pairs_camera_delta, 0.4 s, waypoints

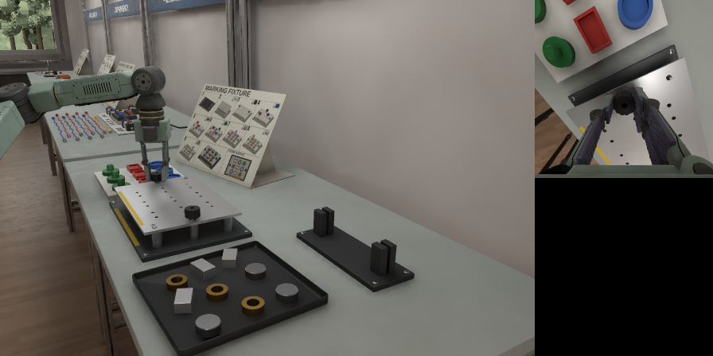R -298 -12 1204, 0 95 31, 100 -2 4, 30. Base. Camera 1305, 0 -95 -31

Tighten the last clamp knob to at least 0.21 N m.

position x=+1 y=+0 z=+1 rotation rx=+0.2 ry=+48.8 rz=+16.0 grip=-11 | base forward=+0 left=+0 turn_left=+0.0
